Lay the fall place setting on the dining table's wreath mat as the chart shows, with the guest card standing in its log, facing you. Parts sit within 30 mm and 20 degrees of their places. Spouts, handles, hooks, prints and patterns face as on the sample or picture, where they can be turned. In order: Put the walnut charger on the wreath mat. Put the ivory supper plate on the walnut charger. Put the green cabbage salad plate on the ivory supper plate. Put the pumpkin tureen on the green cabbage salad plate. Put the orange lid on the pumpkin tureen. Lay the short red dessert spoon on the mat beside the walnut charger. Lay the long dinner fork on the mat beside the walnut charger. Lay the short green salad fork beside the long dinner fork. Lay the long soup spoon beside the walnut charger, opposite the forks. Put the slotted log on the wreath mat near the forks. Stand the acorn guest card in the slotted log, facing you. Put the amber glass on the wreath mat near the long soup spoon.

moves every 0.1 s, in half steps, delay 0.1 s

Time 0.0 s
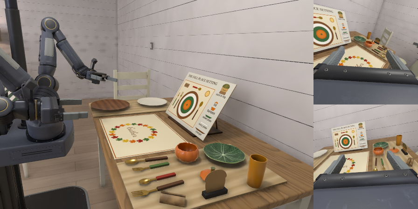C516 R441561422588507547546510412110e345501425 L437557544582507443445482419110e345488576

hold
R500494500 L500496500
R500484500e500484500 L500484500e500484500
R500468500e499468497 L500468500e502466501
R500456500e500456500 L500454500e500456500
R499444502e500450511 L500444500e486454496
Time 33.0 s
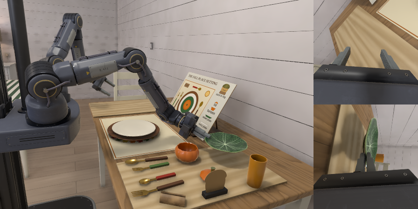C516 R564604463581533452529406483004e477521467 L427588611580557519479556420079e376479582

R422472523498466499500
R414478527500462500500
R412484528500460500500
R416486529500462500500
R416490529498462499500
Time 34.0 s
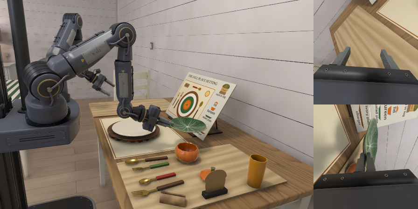C516 R522596478593534514533406506004e466498468 L427588611580557519479556420079e376479582

R419498531501460498500
R420500529499462497500e501514515
R421502532499462497500e501518520
R420502533501460498500e500522522
R423504532501460498500e503524520
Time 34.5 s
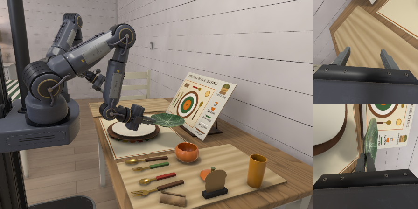C516 R501596486582534545529406518004e466500470 L427588611580557519479556420079e376479582

R423506532500460500500e500528522
R426508531500462500500e499530525
R425510533503460499500e499534530
R429514533503462499500e497538529
R431520533500462500500e495536530
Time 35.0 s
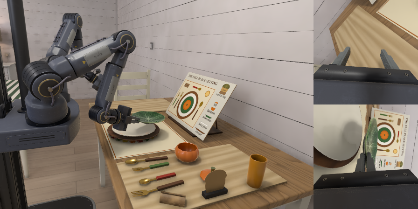C516 R481599495561535572522406527004e466507477 L427588611580557519479556420079e376479582

R441528524500468500500e500540528
R456534515500476500500e501548526
R474536505495486502500
R485536501492492503500
R494534498492498503500
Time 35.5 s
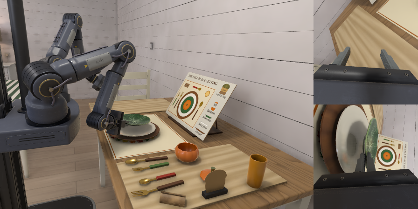C516 R467607501540537584516407534004e465517483 L427588611580557519479556420079e376479582

R497532497494500504522
R499518497497500503500
hold
hold
hold
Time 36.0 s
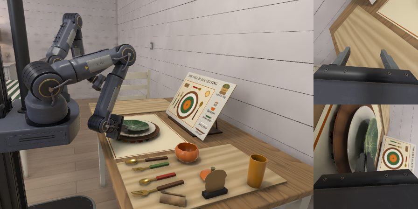C516 R467613501538542582517409538004e465520484 L427588611580557519479556420079e376479582

hold
hold
hold
R500498496495500502500
R498498493489500506500e482470508
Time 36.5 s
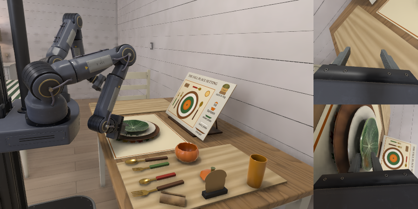C516 R467613501538542582518409539026e465520484 L427588611580557519479556420079e376479582

R497498492481500510500
R495498490474500511500
R494494483474500511500
R492490476477502510506
R502482468483504504500
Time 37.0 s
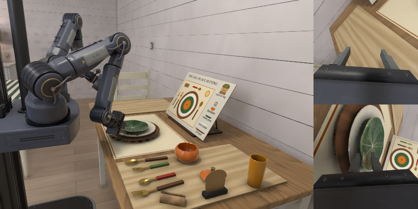C516 R466612499534559574525419553026e458507485 L427588611580557519479556420079e376479582

R520474465489506496500
R561476464488512487500e484462487
R598482469483518483500e477466493
R617486468481524482500e478470496
R618486462480526486500e483476493
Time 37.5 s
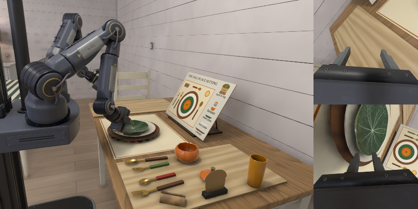C516 R477608491543566561526426562032e453496482 L427588611580557519479556420079e376479582

R615488453481528488500e490480494
R614484445481530493500e494482489
R608484439482532497500
R605480434482534502500
R596480430484536507500
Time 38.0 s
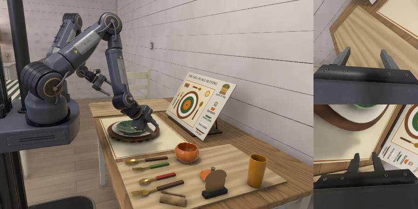C516 R507604479561571536536435566032e451490479 L427588611580557519479556420079e376479582

R591480426487536510500
R582482427492536516500
R572484431496534522500
R564482435499530525500
R556482440504528527500
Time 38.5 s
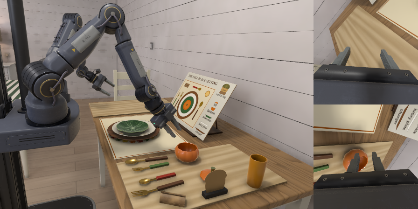C516 R530600461559580510563447557032e458484461 L427588611580557519479556420079e376479582

R545482451510524530500
R541484462514520529500
R535502477517512528500
R528524489518508526500
R520536497512504518500
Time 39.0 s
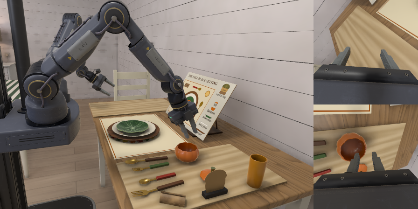C516 R543596450538592508584462538032e468487425 L427588611580557519479556420079e376479582

R514534503
R505522504
hold
hold
hold
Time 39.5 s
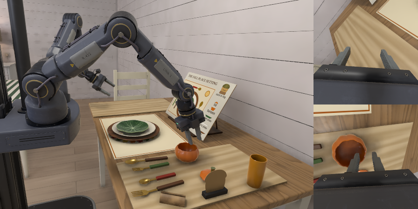C516 R546603450531594512588467535032e474495421 L427588611580557519479556420079e376479582

R502512501
R507526505
R509538505
R510540506
R509534504
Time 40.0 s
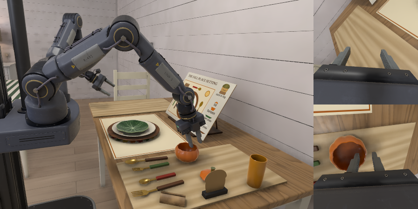C516 R548608451531594512588467535032e476499422 L427588611580557519479556420079e376479582

R507524503e514526497
R504512501e508516495
R500504500e503508497
Re500502500
R498498499500500500468
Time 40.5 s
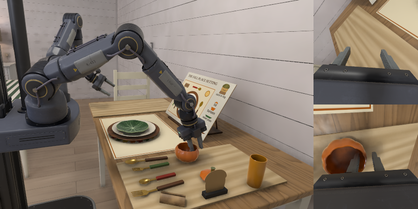C516 R549614452531594512588467535032e479504422 L427588611580557519479556420079e376479582

hold
hold
hold
hold
hold
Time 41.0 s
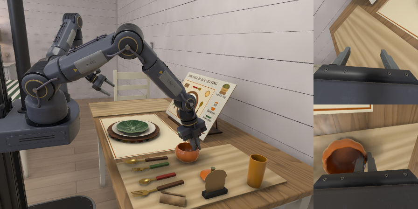C516 R549614452531594512588467535008e479504422 L427588611580557519479556420079e376479582

R498498499
R498486499
R498474499
R498466499
R498468499
R500478500
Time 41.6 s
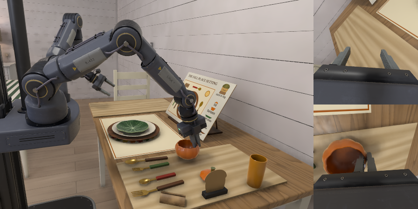C516 R549609452531594512588467535007e478502422 L427588611580557519479556420079e376479582

hold
hold
hold
R492484505
R481470516
R462458537
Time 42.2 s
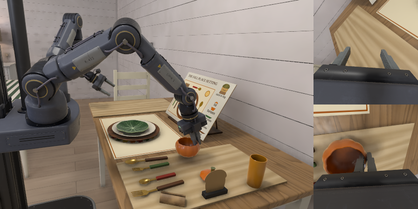C516 R549607452531594512588467535007e476499422 L427588611580557519479556420079e376479582

R444458555
R429464571
R421472581
R419480582501502503500
R419484582
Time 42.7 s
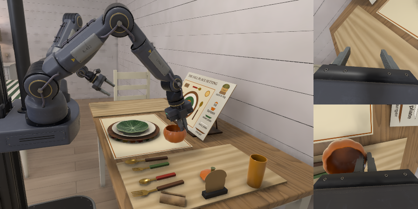C516 R535598467531594512587466535007e468487432 L427588611580557519479556420079e376479582

R419490582
R419494582e461476573
R418496584e458482576
R418498584500502500500e454486579
R418502584e452492578
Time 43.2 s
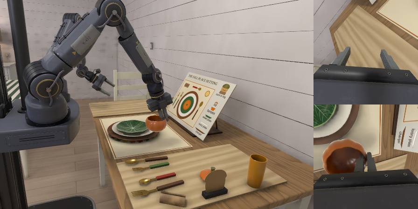C516 R514596489531594512588467534007e458479451 L427588611580557519479556420079e376479582

R418506584e450498579
R416510583e448504578
R421514581e449510575
R433522568e456516569
R445528554500502500500e466522560
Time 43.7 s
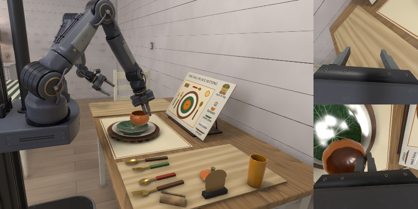C516 R493598511531594512588467533007e444478471 L427588611580557519479556420079e376479582

R466530532
R482532514
R495530502
R498526499500500500521
R499514497
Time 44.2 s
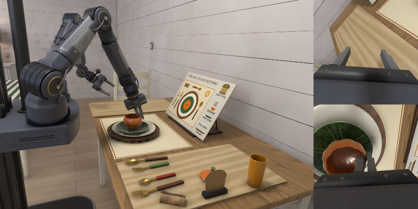C516 R485606520532594511589466532007e439484483 L427588611580557519479556420079e376479582

hold
R499498497
hold
hold
hold
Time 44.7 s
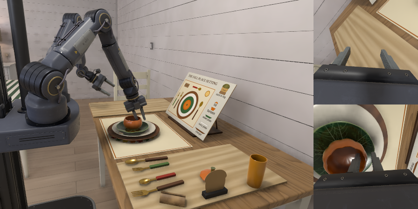C516 R485609520532594511589467532028e439486484 L427588611580557519479556420079e376479582

hold
R495484496
R490468492502500501500
R489450483504504501500
R495444470506510500500
R514448448509522499500
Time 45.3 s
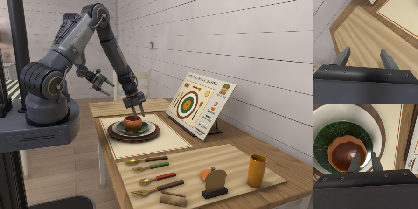C516 R483601518531594512589466530028e438481480 L427588611580557519479556420079e376479582

R534464429513530499500
R548476416517534500500
R551482413517536500512
R554486411517536500500
R555488414518536498500
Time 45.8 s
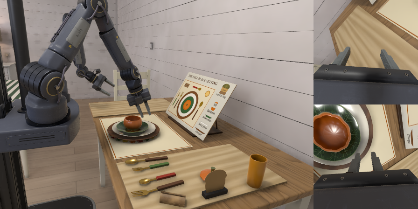C516 R494594499535592515593464500028e439473467 L427588611580557519479556420079e376479582

R555492414515534499500
R555494414515534499500
R558496413517536500500
R558496413518536498500
R558496413516536498500
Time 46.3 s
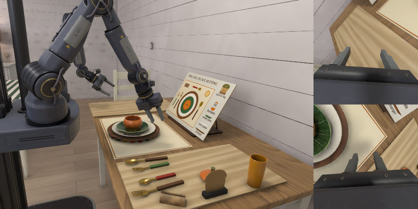C516 R508592477540590517588467465040e448472452 L427588611580557519479556420079e376479582

R557498415516534498500
R558500413517534500500
R559502416517534500500
R559502414517536500500
R558504417516536498500
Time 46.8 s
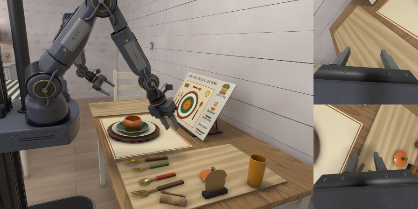C516 R524592455546587516572474436040e456475433 L427588611580557519479556420079e376479582

R559506414516536498500
R559510416517534500500
R559512416517534500500
R561514416518536498500
R558518422516534498500
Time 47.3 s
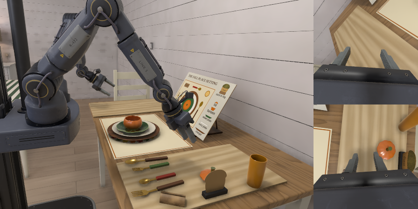C516 R539595433551585514548485413040e462482416 L427588611580557519479556420079e376479582

R558522422516534498500
R555530431515534499500
R550536442515530499500
R536534463511522500500
R522524476507516498500
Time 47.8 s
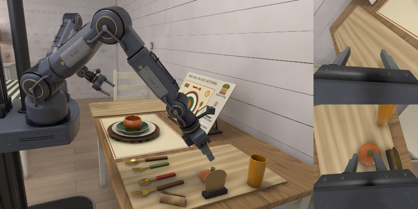C516 R554603416555583510521498402040e469494407 L427588611580557519479556420079e376479582

R510510491
hold
hold
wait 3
R497500501
hold
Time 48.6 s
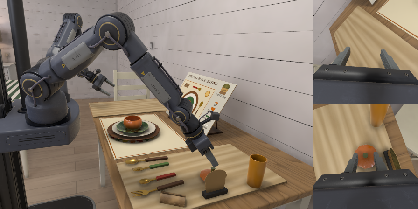C516 R556605414556583509516500401040e471498406 L427588611580557519479556420079e376479582

hold
hold
R502512501
R506526502
R510538502
R510538502
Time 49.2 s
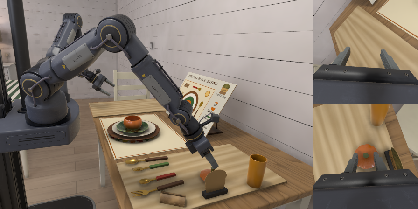C516 R557608415556583509516500401040e473500406 L427588611580557519479556420079e376479582

R508534501
R506524500
R504514500
hold
R498498499
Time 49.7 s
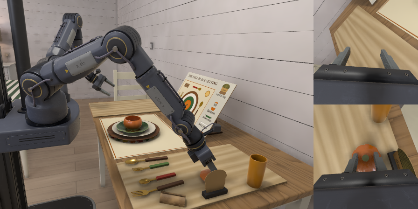C516 R559616415556583509516500401040e476507406 L427588611580557519479556420079e376479582

R497498501500502500460
R498498499
hold
hold
hold
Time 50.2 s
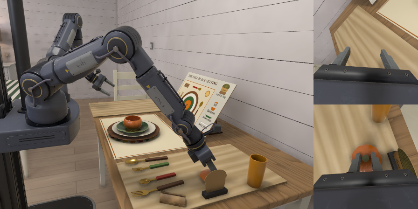C516 R559616415556583508515500401019e477507406 L427588611580557519479556420079e376479582

hold
R498496499
R498486499
R498474499
R500466500
R498468499
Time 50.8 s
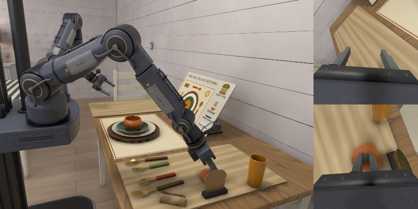C516 R559614415556583509515500401016e476505407 L427588611580557519479556420079e376479582

R497478501
hold
hold
hold
hold
R494484504500496500500
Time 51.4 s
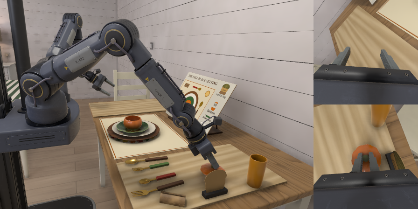C516 R559609415556583509515500401016e475502408 L427588611580557519479556420079e376479582

R486468514500494500500
R472448532501490498500
R457438550500486500500
R444440566500484500500
R435452578500482500500
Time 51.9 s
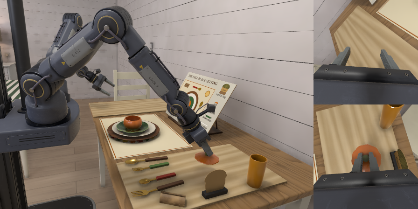C516 R553599423555583513523500403016e470493408 L427588611580557519479556420079e376479582

R429462584500482500500
R425468589502482501500
R425474589502484501500
R425480589500484500500
R425484587500482500500
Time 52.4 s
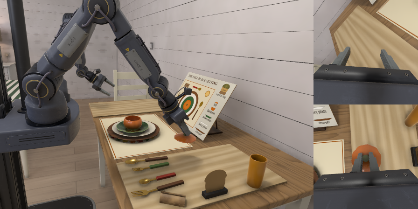C516 R534590445552582522538500407016e460480415 L427588611580557519479556420079e376479582

R423486592500482500500
R425488589500482500500
R423490592500482500500
R422492590500482500500
R425494587500482500500
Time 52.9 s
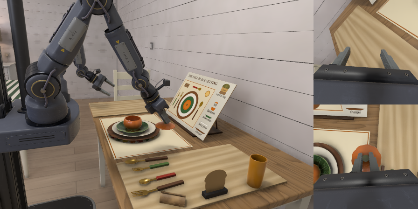C516 R515588469549582529552500415016e454473427 L427588611580557519479556420079e376479582

R422496590502482501500
R422498590502482501500
R425500589500482500500
R425502589500482500500
R424506586500484500500
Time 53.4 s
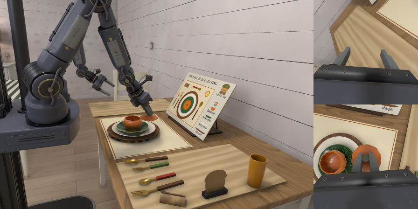C516 R495587493543582537565500424016e448470441 L427588611580557519479556420079e376479582

R426508585502484501500
R427512583502482501500
R438514572500484500500e482512564
R454520553500488500500e488514553
R471522531e503518537
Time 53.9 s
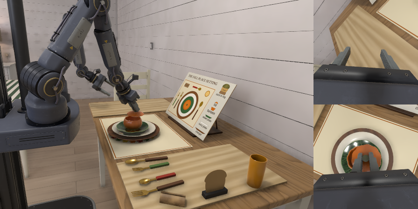C516 R477591514537583542575500434016e443471457 L427588611580557519479556420079e376479582

R487524512502498501500
R495520502
R498520499500498500500
R498518499500498500516
R499512497
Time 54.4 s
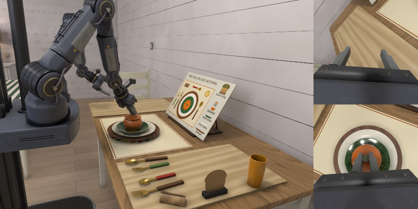C516 R475597517536583543577500436016e446475463 L427588611580557519479556420079e376479582

hold
hold
hold
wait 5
R500500496
hold
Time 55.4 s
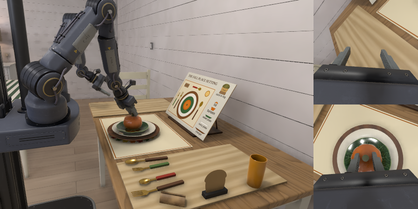C516 R475598517536582544577500436032e448477464 L427588611580557519479556420079e376479582

hold
R499498497
hold
R499496497
R496484494
R494468487500502500497
R496454471500504500500
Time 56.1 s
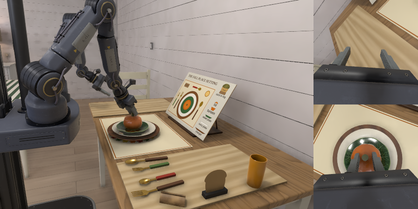C516 R474596516536582544577500436032e447476463 L427588611580557519479556420079e376479582

R503450449497506501500
R514460420497508503500
R525472396499512504500
R532486384499514504500
R535492383496514505500
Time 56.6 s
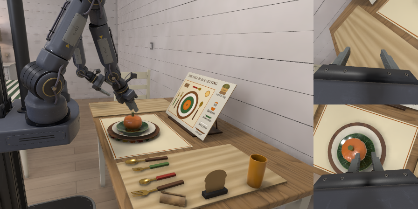C516 R478587498537584540572501430029e441467448 L427588611580557519479556420079e376479582

R535496387496512505500
R536500385496514505500
R535504387497514503500
R535506387497514503500
R535508387497512503500
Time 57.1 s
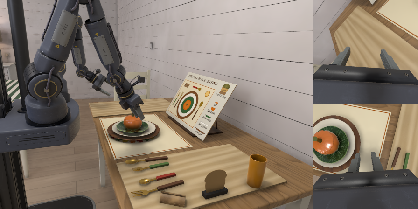C516 R487587469539586533563501422029e442466425 L427588611580557519479556420079e376479582

R538510386496514505500
R539514389496514505500
R539518389497514503500
R539524389497514503500
R538528390496514505500
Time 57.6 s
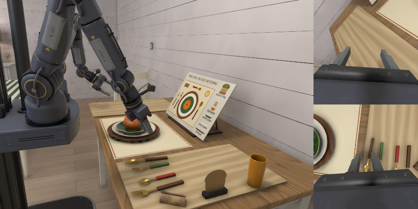C516 R497590440539589526554501416029e442469407 L427588611580557519479556420079e376479582

R539536393496514505500
R540544397497514503500
R536558413497512503500
R531566432497512503500
R521558457499510504500
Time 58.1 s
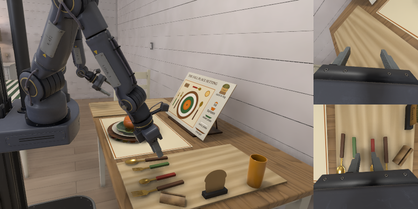C516 R508602415538591519544500410029e448479395 L427588611580557519479556420079e376479582

R511540476499506502500
R505520491
R501506498498502499500
hold
hold
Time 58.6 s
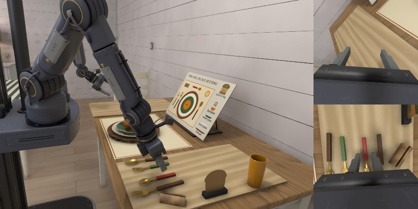C516 R510610411537591516540500408029e455486391 L427588611580557519479556420079e376479582

hold
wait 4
R499512502
R503528503500498500500
R505540504
R507540505
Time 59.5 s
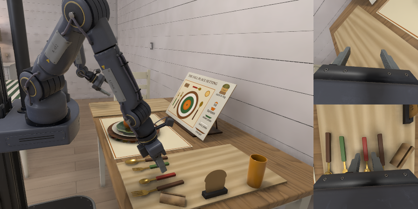C516 R511613411537591516540500408029e457488391 L427588611580557519479556420079e376479582

R505536504
R503528503
R500514500
hold
hold
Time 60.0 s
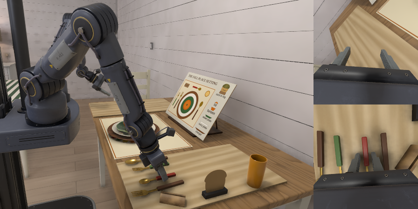C516 R512621412537591516540500408029e461495389 L427588611580557519479556420079e376479582

R498498499500500500471
hold
hold
hold
hold
hold
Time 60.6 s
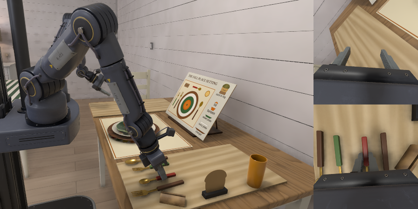C516 R512621412537591516540500408013e461495389 L427588611580557519479556420079e376479582

hold
R500488500
R500476500
R498468499
R498470499
R498478499
